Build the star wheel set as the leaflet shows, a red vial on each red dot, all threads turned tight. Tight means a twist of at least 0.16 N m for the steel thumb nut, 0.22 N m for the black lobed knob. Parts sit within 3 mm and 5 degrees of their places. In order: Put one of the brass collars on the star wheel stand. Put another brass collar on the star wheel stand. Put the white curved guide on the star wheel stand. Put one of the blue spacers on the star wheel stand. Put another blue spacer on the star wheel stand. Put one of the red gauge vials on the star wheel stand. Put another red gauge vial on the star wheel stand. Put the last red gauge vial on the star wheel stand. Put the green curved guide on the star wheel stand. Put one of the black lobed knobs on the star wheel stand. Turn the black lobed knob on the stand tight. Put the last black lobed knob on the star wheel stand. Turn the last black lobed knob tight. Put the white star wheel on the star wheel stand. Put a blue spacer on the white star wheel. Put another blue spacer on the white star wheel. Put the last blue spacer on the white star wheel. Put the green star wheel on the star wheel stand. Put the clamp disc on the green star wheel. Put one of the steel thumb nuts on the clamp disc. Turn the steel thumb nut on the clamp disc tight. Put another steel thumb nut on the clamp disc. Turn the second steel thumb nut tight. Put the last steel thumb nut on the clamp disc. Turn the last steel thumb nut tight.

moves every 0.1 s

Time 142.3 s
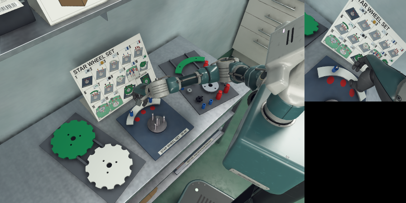C554 R487736420496600504432494573033t515523624i524570626m506571625r490540566l479539559e587687426

R540492532499508499500e536482515
R540493533500509499500e536480514
R540494533500509499500e536480511
R540496533500509499500e536479509
R540496533500508500500
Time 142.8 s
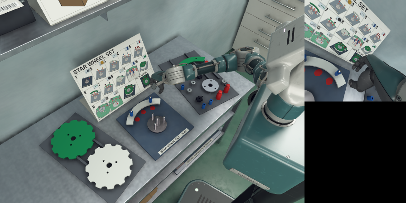C554 R508733439498600503444496583033t515523624i524570626m506571625r490540566l479539559e606677432

R541497532500508500500
R541497533500509499500
R540498533499509499500
R540498533499508500500
R541498533500508500500
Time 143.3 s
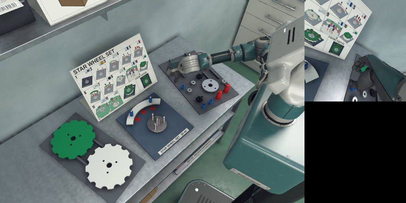C554 R530733457499600502458497591033t515523624i524570626m506571625r490540566l479539559e623663434

R541498533500508499500
R540499533500509499500
R540499533500509500500
R540499532500508500500
R541499533500508500500
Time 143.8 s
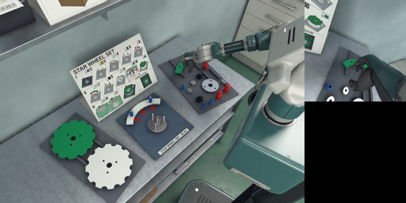C554 R551733475499600502472498596033t515523624i524570626m506571625r490540566l479539559e634649434

R541500533499509500500
R541501533499509499500
R541503533500509499500
R539505532500508500500
R535507528500507500500
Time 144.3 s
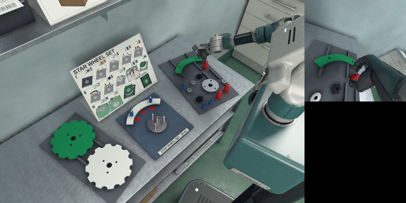C554 R572735493500600500488500599033t515523624i524570626m506571625r490540566l479539559e637640433

R530509523500506500500
R519511514500504500500
R509511506
R503507500501501499500
hold
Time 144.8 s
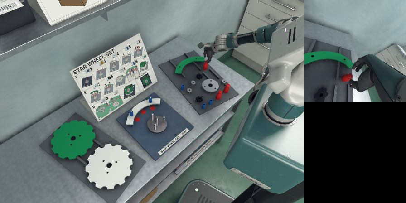C554 R581740501500600500494500600033t515523624i524570626m506571625r490540566l479539559e637642433

hold
hold
R500506499
R500514499
R500521498
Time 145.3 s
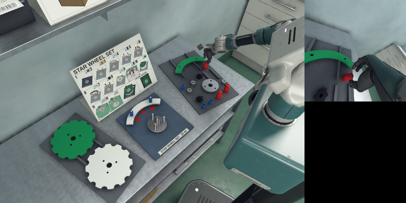C554 R581743501501600500494500600033t515523624i524570626m506571625r490540566l479539559e636645433

R500522498
R501518498
R501512498
R500505498
hold
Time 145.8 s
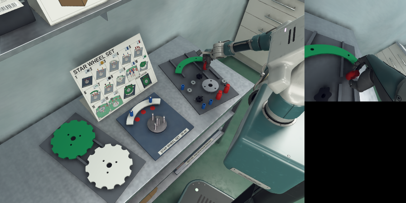C554 R581752500501600500494500600033t515523624i524570626m506571625r490540566l479539559e635651433

hold
Rt500506500i500494500m500495500
hold
Ri500494500m500495500
Rt500504500i499496500m500495500
Rt501504499i499497499m500499499
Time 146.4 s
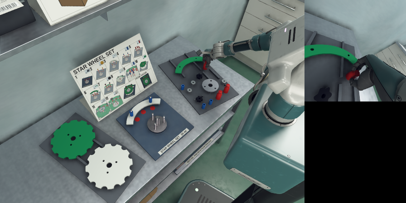C554 R581751500501600500494500600023t515527625i524565626m506565625r490540566l479539559e635651433

Rt501509498i499496499m500498499r500500497l500500497
Rt501510497i499495498m500498498l501500497
Rm500497499r500500497
Rt501511497i499493498m500495499r500500497l501501498
Rl501500498
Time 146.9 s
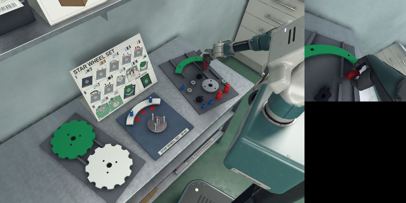C554 R581751500501600500494500600021t515529624i524565625m506565625r490540562l479539556e635651433

Rr500500497l500500498
R500495499t501511497i499493498m500495498r500500497l500500498
R500487499l500500498
R496476495500497500500r500501497l500501498
R489466487500491500500
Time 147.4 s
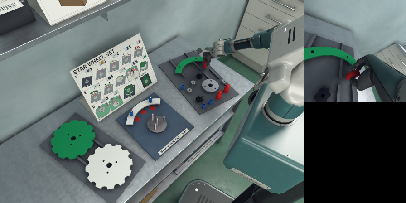C554 R581747500501600500493500600020t515529624i524565625m506565625r491541558l479540553e636647433

R482466480500486500500
R476473475500483501500r499501499l500501499
R472481473500482501500t501512497i499493498
R472486472500481500500r499501499l500501499
R471489472500481500500r500501499
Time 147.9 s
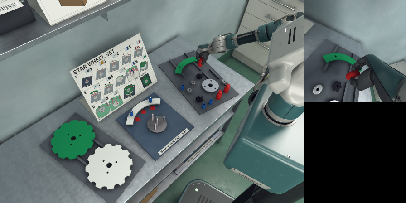C554 R568734488500600501464499593020t515529624i524564625m506565625r490542556l478541551e638637433

R472491472499481500500
R472492472499481500500
R472494472500481501500
R472495471500482501500
R471495471500482500500
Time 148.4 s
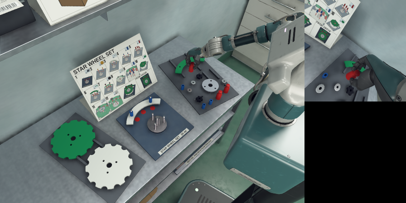C554 R553730474499600501434499575020t515529624i524564625m506565625r490543556l478542551e638638433

R471495471500482500500
R471497471500481501500
R471497471499481501500
R471497471499481500500
R470497471500481500500e488516504
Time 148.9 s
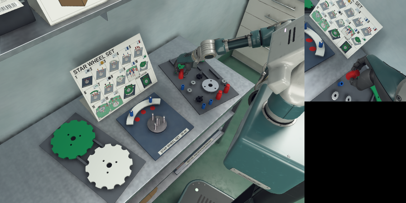C554 R537728460499600500413499549020t515529624i524564625m506565625r490543556l478542551e635646434

R471499471500482500500
R471498472500482500500
R472499472500481500500
R472499472500481501500
R472500472500481501500
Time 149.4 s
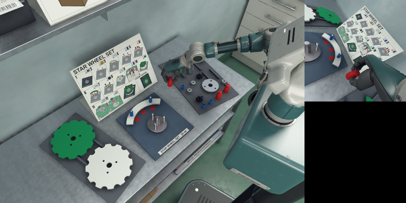C554 R522728445499600500401499516020t515529624i524564625m506565625r490543556l478542551e626656436

R472500472500482500500
R471500471500482500500
R471500471500481500500
R471501471500481500500
R471501472500482500500
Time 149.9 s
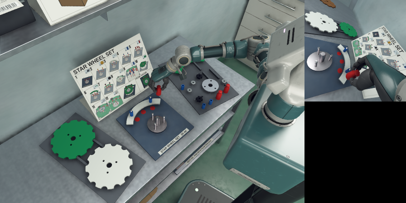C554 R506728430499600500402499482020t515529624i524564625m506565625r490543556l478542551e612667436

R471502472500482500500
R471504472500481500500
R472505471500481501500
R471507471500482501500
R471511471500482500500e460512491
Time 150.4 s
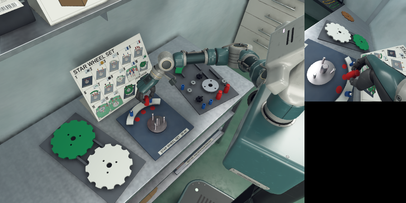C554 R491730416499600500413499450020t515529624i524564625m506565625r490543556l478542551e594676434

R473516473500483500500e460512489
R477520477500484500500t502514496i499492498m499494498e465512488
R485521484500488500500
R493517492500494500500
R499512497
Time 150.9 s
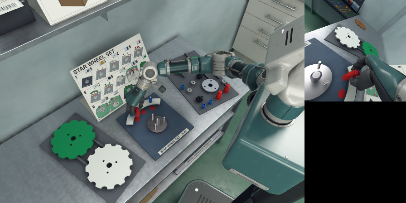C554 R480740406500600499428499431020t515529624i524564625m506564625r490543556l478542551e578681428

hold
hold
hold
R500502498501500501500
R500504498501500502500
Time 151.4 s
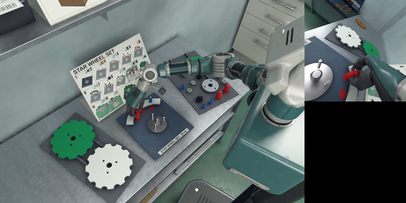C554 R481742406499600500428499431020t515529624i525564625m506564625r490543556l478542551e578682428

R500504498
R500503499500500501500
R500504498
R500506498
R500507499
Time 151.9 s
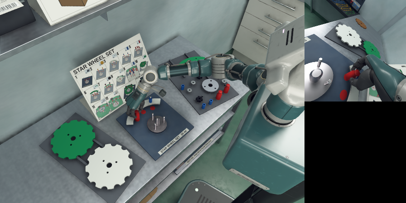C554 R480745406498600500428498430020t515529624i525564625m506564625r490543556l478542551e579683427

R501509499
R501507499
R500505499
R500502499
hold
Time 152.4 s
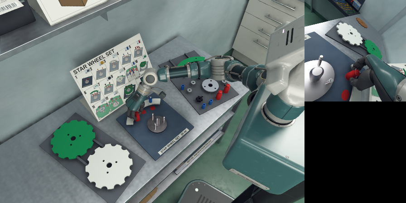C554 R480748406498600500428498430020t515529624i525564625m506564625r490543556l478542551e578685426

hold
Rt501511497i499494498m500496498
Rt500504499i499498499m500499499
Rt500499500i500501500m500501500
Rt500499500i500501500m500501500
Rt500498500i500502500m500502500
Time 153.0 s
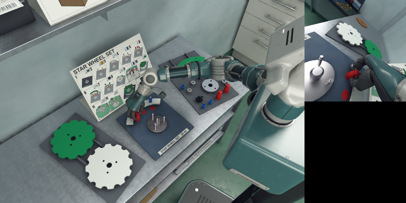C554 R480748406498600500428498430023t515528624i525566625m506566625r490543556l478542551e578685426

Rt500498500i500502500m500502500
Rt500496500i500503500m500503500
Rt500497500i500503500r500499502l500499501
Rr500498506l501497503
Ri499501500r500499505l501498505
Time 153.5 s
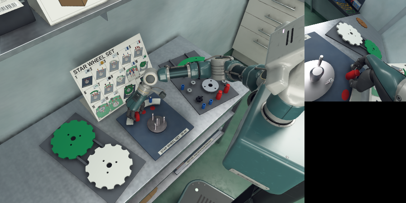C554 R480748406498600500428498430030t515524624i524570625m506569625r490541559l479540553e578685426

R500498498m501501500r500499503
R500492498r500500502l500500502
R501483499t500499500i500501500m500502500r500500502l500500502
R503472500r500500502
R508467501500499500500r500500502l500500502
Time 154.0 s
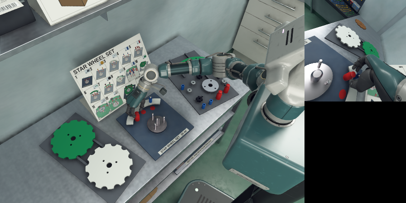C554 R481740406497600500428498430033t515523624i524571625m506571625r490541563l478539557e579682428

R522474507500497500500r500500502
R536486513500494500500r500500502l500500502
R546495517500493500500r500500502
R549499518500493500500l501500501e540485510
R550500518500493499500
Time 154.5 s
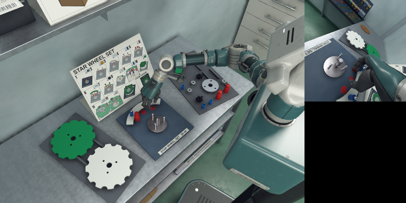C554 R502735415497600500436498423033t514523624i524571625m506571625r490541566l479539559e596676434

R549500518500493499500
R549500517500493499500
R549500517500493500500
R549500518500493500500
R549500518500493499500
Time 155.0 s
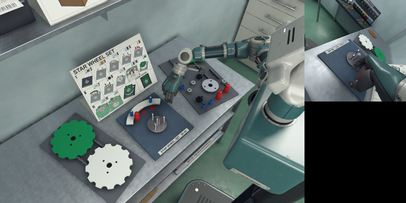C554 R528735425497600500446498416033t514523624i524571625m506571625r490541566l479539559e616666435

R549500518501493499500
R549499518501493499500
R550499518500493500500
R549500518500493500500
R549500517500493499500
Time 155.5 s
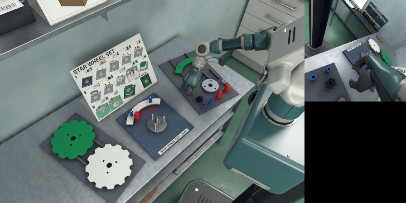C554 R554735435497600500457499410033t514523624i524571625m506571625r490541566l479539559e631653435

R549500518500493499500
R549499518500493500500
R549500518500493500500
R549500518500493499500
R550500517501493499500
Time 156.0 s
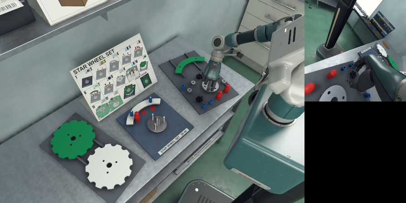C554 R580736445497600499469499405033t514523624i524571625m506571625r490541566l479539559e638639433

R549500517501493500500
R549501517500493500500
R544503516500493499500
R538505514500494499500
R525508509
